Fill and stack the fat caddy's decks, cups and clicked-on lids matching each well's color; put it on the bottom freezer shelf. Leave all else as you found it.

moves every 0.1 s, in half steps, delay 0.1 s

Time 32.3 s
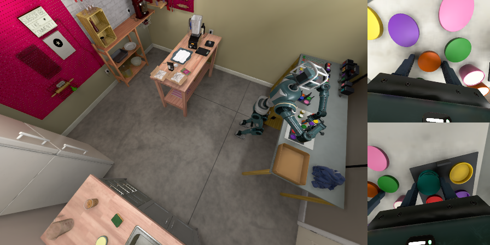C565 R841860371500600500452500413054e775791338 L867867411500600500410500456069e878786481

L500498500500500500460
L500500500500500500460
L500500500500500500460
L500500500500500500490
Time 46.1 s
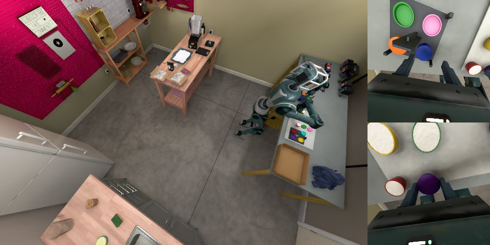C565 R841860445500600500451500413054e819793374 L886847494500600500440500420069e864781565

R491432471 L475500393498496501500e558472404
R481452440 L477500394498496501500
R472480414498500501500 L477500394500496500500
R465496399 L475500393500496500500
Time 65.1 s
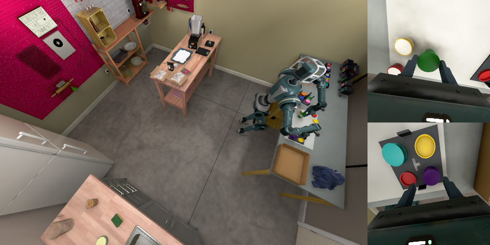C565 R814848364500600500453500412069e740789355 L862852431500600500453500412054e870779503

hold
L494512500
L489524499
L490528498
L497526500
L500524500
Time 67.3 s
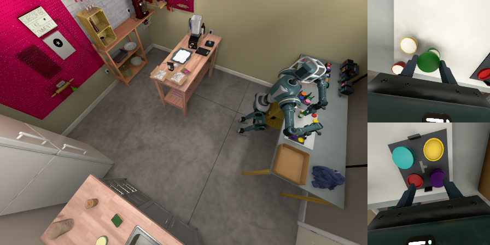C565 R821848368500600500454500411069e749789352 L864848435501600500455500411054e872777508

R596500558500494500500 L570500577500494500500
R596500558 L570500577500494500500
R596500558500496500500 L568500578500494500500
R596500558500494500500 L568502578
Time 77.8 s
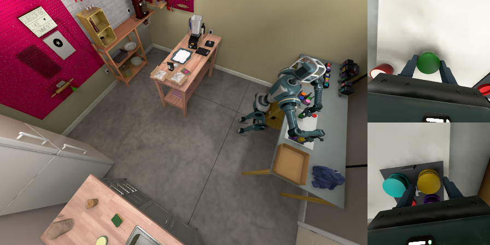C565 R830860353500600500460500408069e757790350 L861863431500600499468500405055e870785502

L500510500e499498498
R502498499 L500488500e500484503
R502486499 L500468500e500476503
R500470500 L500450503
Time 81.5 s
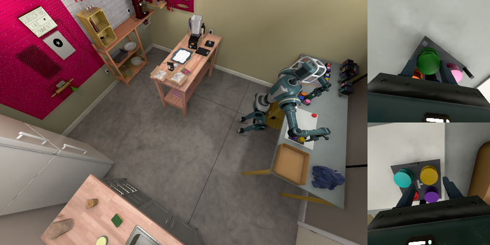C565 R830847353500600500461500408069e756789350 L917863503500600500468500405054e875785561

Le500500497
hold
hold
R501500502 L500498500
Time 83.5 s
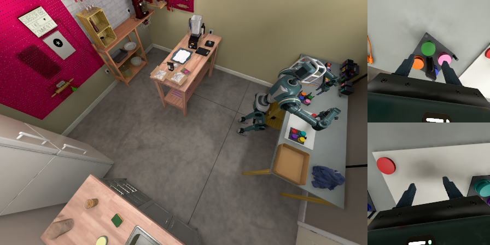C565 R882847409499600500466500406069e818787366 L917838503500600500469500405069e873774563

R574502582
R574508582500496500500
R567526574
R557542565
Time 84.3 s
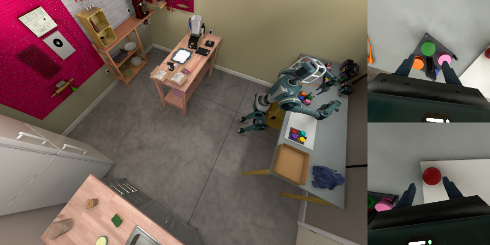C565 R905857435500600500469500405069e841793397 L917838503500600500469500405069e873774563

hold
hold
R494508490
R489518481
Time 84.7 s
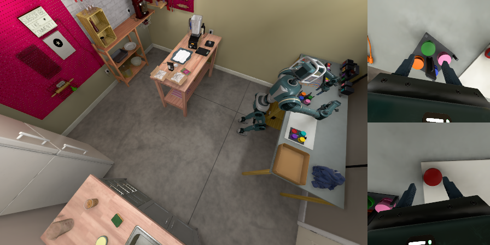C565 R905857435500600500469500405069e841793398 L917838503500600500469500405069e873774563

R493530482
R498536494
R500538500
R500532500
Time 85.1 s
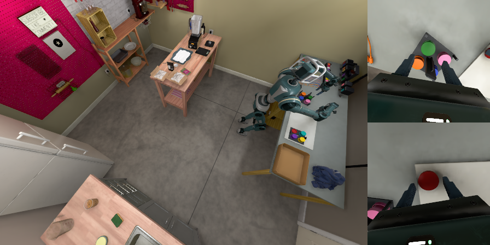C565 R904863432500600500468500405069e840796396 L917838503500600500469500405069e873774563

R500520500
hold
hold
R500500500500500500460
R500500500500500500460
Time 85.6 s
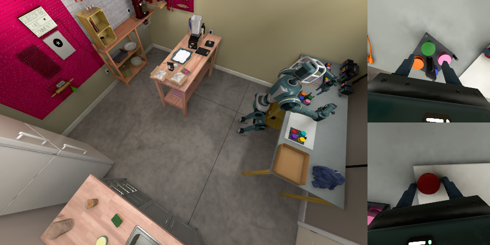C565 R904867432500600500468500405069e840798396 L917838503500600500469500405069e873774563

R500500500500500500460
R500500500500500500460
R500500500500500500490
R500500500500500500490
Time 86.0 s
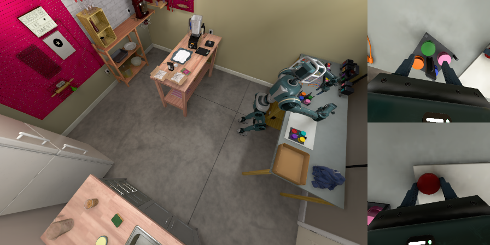C565 R904867432500600500468500405054e840798396 L917838503500600500469500405069e873774563

R500498500500500500490
R500482500
R498464501
R492446506
R478440514
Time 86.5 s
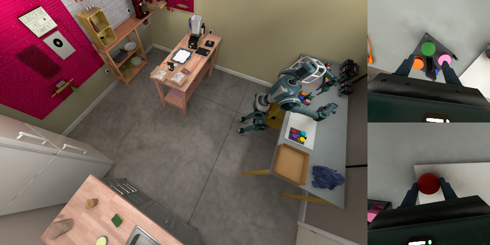C565 R904863432500600500469500405054e840796396 L917838503500600500469500405069e873774563

R454454529
R428478542
R418494551
R416498552
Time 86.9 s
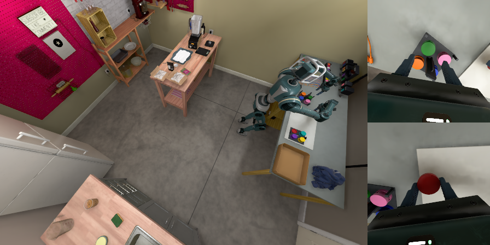C565 R895854438501600500469500405054e838791391 L917838503500600500469500405069e873774563

R414498554
R413498552
R413498552
R416496552e505494509
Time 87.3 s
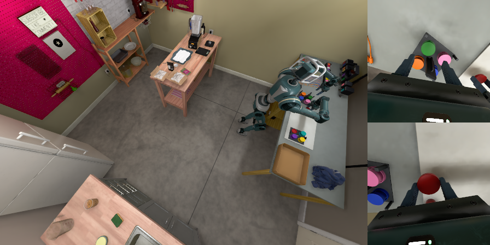C565 R877853450501600500469500405054e836791388 L917838503500600500469500405069e873774563

R419496550e506494510
R428498545501500502500e507494512
R445500534
R464498522
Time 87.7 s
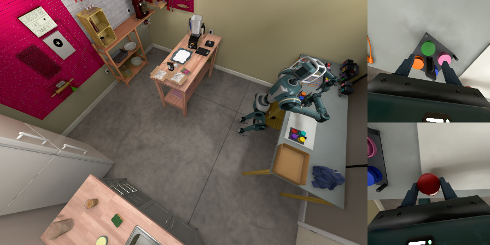C565 R860853460501600500468500405054e838790390 L917838503500600500469500405069e873774563

R483498511
R495500504
hold
R500500500
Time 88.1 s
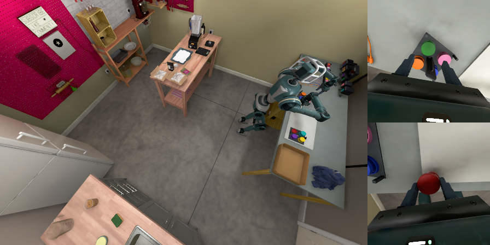C565 R856852463500600500468500405054e838789391 L917838503500600500469500405069e873774563

R499502498
R491510495
R484522493
R486526496
R493526498
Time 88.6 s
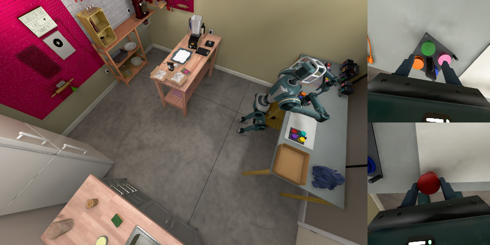C565 R854855462500600500469500405054e838791390 L917838503500600500469500405069e873774563

R499524498
R500524500
R500524500
R500526500
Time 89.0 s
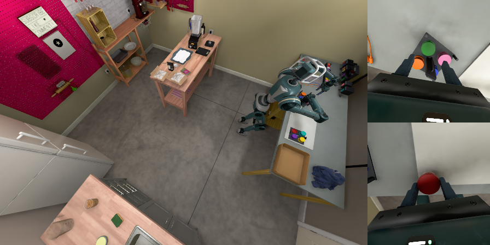C565 R853860462500600500468500405054e838793390 L917838503500600500469500405069e873774563

R500530500
R500540500
hold
hold
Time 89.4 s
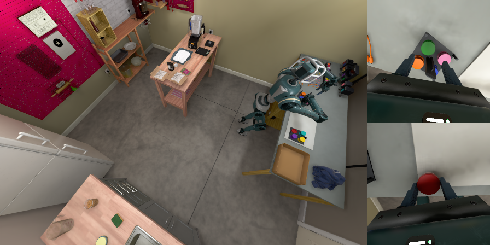C565 R853861462501600500469500405054e838794390 L917838503500600500469500405069e873774563

R499512498
R499494498
R500474500
R499452498
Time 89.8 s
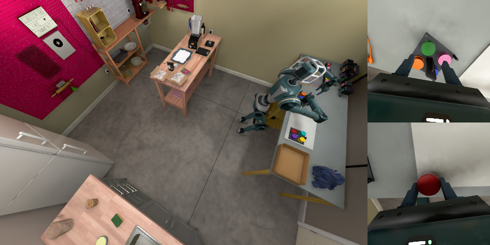C565 R853862462501600500469500405054e838795390 L917838503500600500469500405069e873775563

R495438488
R491432471
R480454441
R468480415
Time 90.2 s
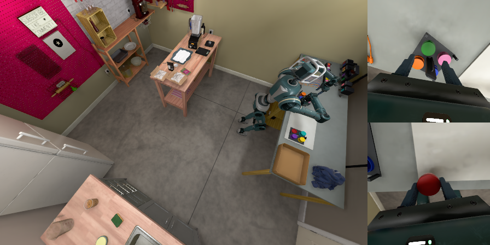C565 R852850460501600500468500405054e836788387 L917838503500600500469500405069e873774563

R463496400
R462498396
R461498397
R462498399
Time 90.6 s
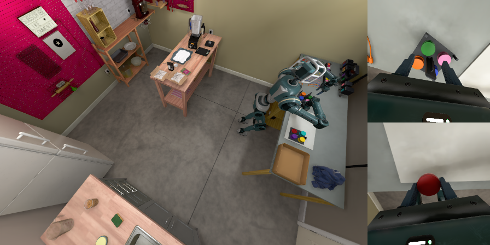C565 R845847440501600500469501405054e821787369 L917838503500600500469500405069e873774563

R462498399e392494437
R463498397
R463498397
R462498396
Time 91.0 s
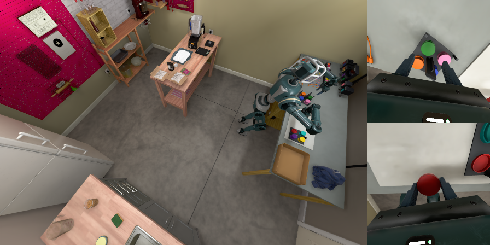C565 R836847418501600500469501405054e797787354 L917838503500600500469500405069e873774563

R462498399
R462498399
R465498402
R468498409
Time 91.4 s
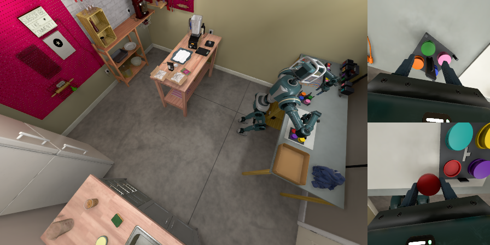C565 R828846397500600500469500405054e770788349 L917838503500600500469500405069e873774563

R475498430
R484500453
R492500478
hold
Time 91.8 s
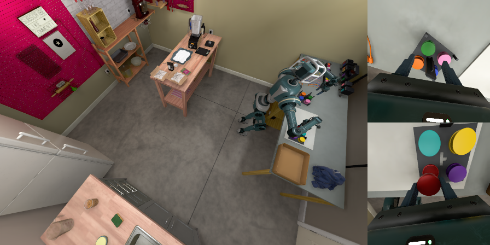C565 R822846381500600500468500405054e754789351 L917838503500600500469500405069e873774563

R500500500
R500500500
R500502500
R500514500
R501528502
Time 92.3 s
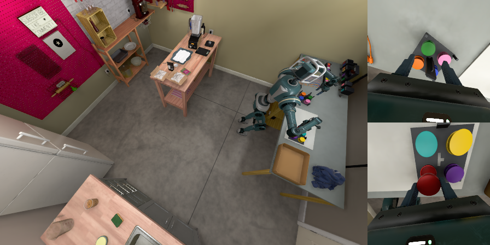C565 R822846380500600500469500405054e753789351 L917838503500600500469500405069e873774563

R501540502
R503546500
R502544499
R500536500
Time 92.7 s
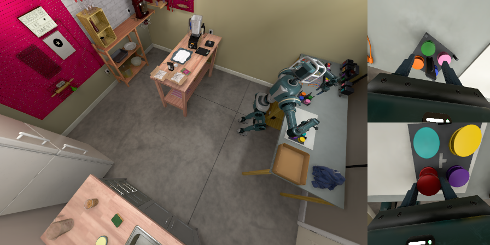C565 R822854381500600500469500405054e755790350 L917838503500600500469500405069e873774563

R500528503
R501520502500500500515
R500512500
hold
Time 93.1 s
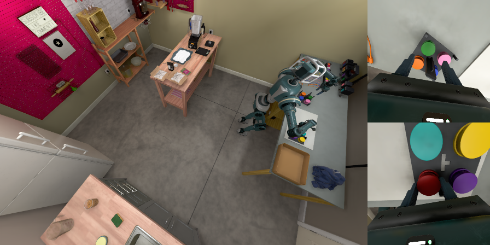C565 R822860381500600500468500405055e756790350 L917838503500600500469500405069e873774563

hold
R500496500
R500484500
R500472500500502500500
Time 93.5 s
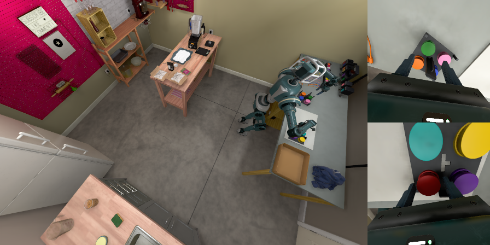C565 R822861381500600500468500405069e756790350 L917838503500600500469500405069e873774563

R500472500500516500500
R500478500500530500460
R499482498500536500460
R499482498500536500460
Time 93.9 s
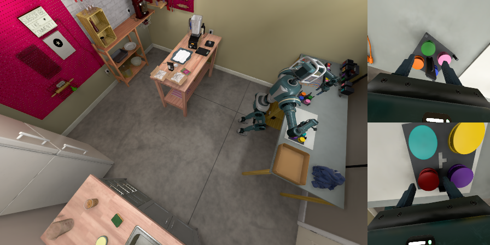C565 R822856381500600500458500409066e755790350 L917838503500600500469500405069e873774563

R497482500500538500465
R496484498500538500500
R492490496500538500500
R489494496501536502500
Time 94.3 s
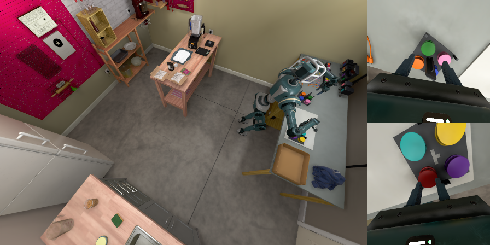C565 R822852380500600500435500424030e754789351 L917838503500600500469500405069e873774563

R485498494501536502500
R482500494500536500500
R482502494500538500500
R482502494500538500500
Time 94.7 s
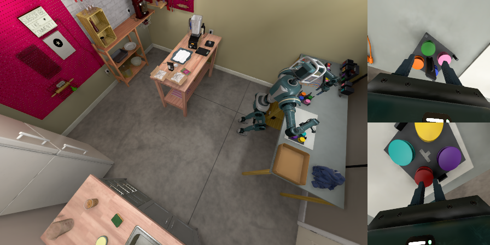C565 R818851379500600500417500444022e750789352 L917838503500600500469500405069e873774563

R484500493500536500500
R486500496500536500500
R489502496500536500500e484506506 Le502500499
R489502496500536500500
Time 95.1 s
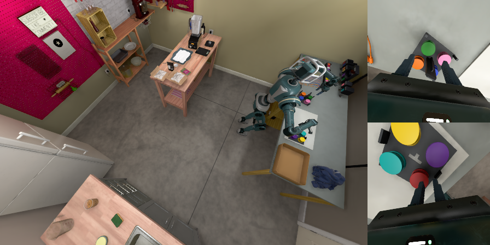C565 R815851378500600500405500469022e745789353 L917838503500600500469500405069e873774563

R491500495500538500500
R489502496500538500500
R490502498500536500500
R492500496500536500500
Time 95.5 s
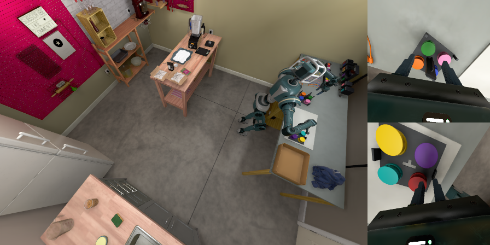C565 R813852377500600500400500496022e742789354 L917838503500600500469500405069e873774563

R492500496500538500500
R490502498500538500500
R489502496500536500500
R489502496500536500500
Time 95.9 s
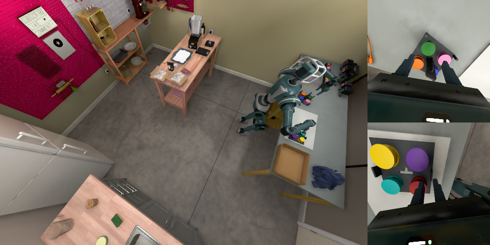C565 R811852377500600500403500524022e740789355 L917838503500600500469500405069e873774563

R492500496500532500500
R493500498500526500500
R496500498500516500500
hold
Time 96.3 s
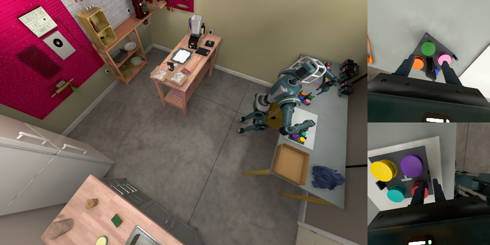C565 R809852376500600500411500546022e738789356 L917838503500600500469500405069e873774563

hold
R500520500500502500500 L493500501493488504500
R498538501 L487500500485478507500
R497546503500502500500 L483502501482472510500
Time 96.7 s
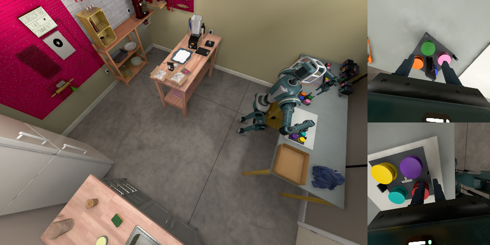C565 R809853376500600499413500549022e738789356 L916838503499600498471498404069e872775564

R498546501 L483502501481470511500
R500542500 L483502501479470510500
R500534500502500499478 L483500501479470510500
R500520500 L483500501479470510500e481506537
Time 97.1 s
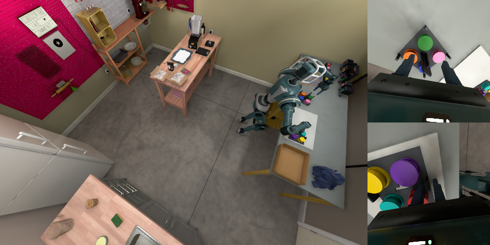C565 R808863376500600499413500549022e740789355 L913838504494598483493483402069e870777571

R500508500500500500500e501506502 L483500501479470510500
Re501506502 L484500500481470511500
L484500500481472511500
L484498500481472511500
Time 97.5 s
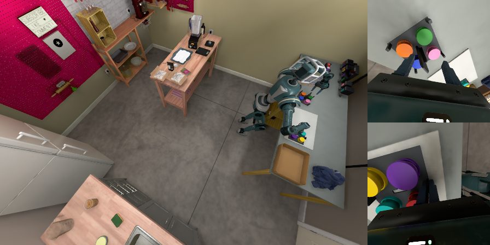C565 R808866376500600500413500550005e740790355 L909839504493594467517469406069e865780579

L484500503482470513500
L486500502482470513500
R500498500 L486500502483470514500
R500484497 L484500503483470514500
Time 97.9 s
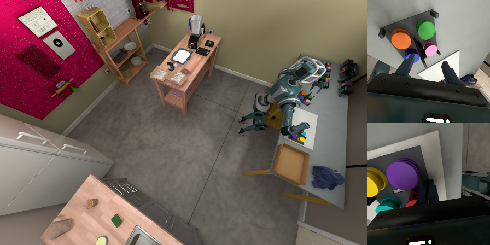C565 R808866376500600500413500550005e740789355 L906838504494588453539459418069e861783586

R500466497500496500500 L484500503483470514500
R502444499499490498500 L485500504483472514500e472504529
R503430503497484497500e486502509 L487500503482472515500
R510436515497480497500e501506502 L487500503482470515500
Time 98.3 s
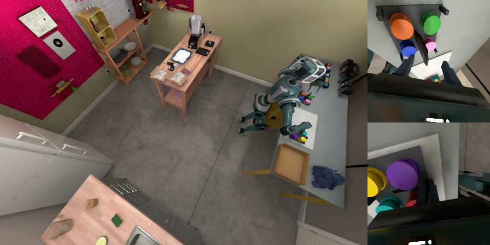C565 R808859376499600501412499547005e739789355 L903838504497581441560455434069e855785593

R518452527499478498500 L487500503483470514500
R526468541499478498500 L488500505483470514500
R531478552499478498500 L488500505483470514500
R536482558500476497500 L487500506483472514500
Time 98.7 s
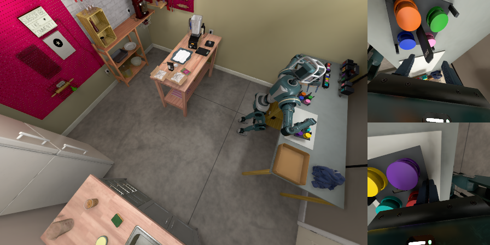C565 R811849381499600500405499533005e743790354 L900838505503573431577455455069e849787598

R539484562500476497500 L487500506483472514500
R540484563500478497500 L487500506480470514500
R540484563500478497500e590486489 L487500506480470514500e478508514
R541482562500478497500 L485502507482472513500e467504520
